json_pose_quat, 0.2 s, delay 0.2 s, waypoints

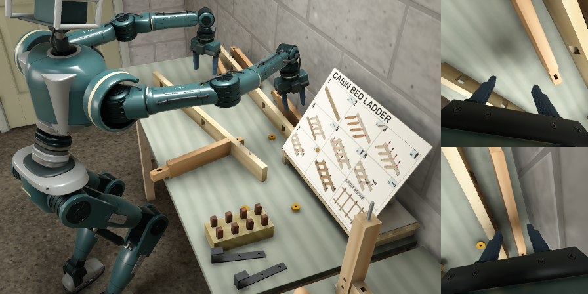R 626 -448 98, 19 -11 -97, 85 -48 23, 52. L 574 -48 113, -4 -1 -100, 22 -98 0, 75. Base. Camera -562 -1228 964, 57 55 -60, 69 -72 0
{"right": {"position": [0.626, -0.448, 0.098], "rotation": [0.099, 0.858, 0.501, 0.056], "gripper": 0.052}, "left": {"position": [0.574, -0.048, 0.113], "rotation": [0.001, 0.994, 0.109, -0.022], "gripper": 0.075}, "base": [0.000, 0.000, 0.000]}

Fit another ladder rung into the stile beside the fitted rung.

{"right": {"position": [0.636, -0.435, 0.087], "rotation": [0.099, 0.858, 0.500, 0.056]}, "left": {"rotation": [0.001, 0.993, 0.113, -0.022]}}
